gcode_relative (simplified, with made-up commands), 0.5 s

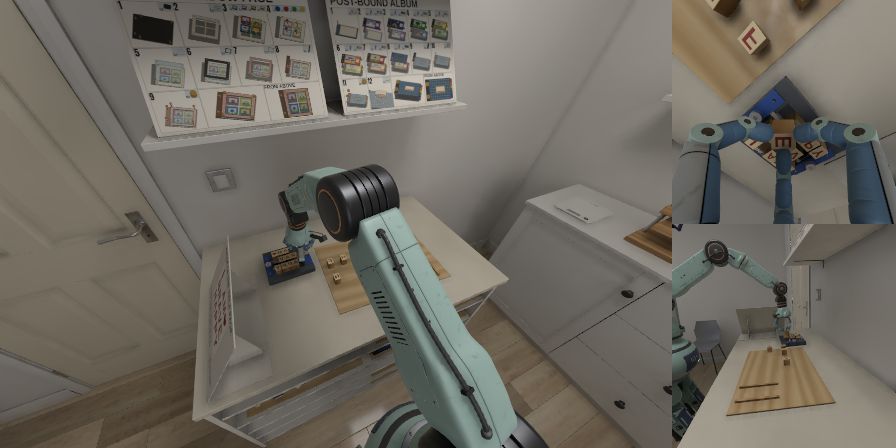R 616 79 94, 8 -1 -100, -31 95 -3, 25, tips 0 -21 132, 17 10 132, -18 10 133. Base. Camera 47 177 722, 70 -29 -65, -39 -92 0

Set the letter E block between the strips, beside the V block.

G91 G1 X37.2 Y86.2 Z-11.6 A-4.2 B-0.1 C37.1 S10.0
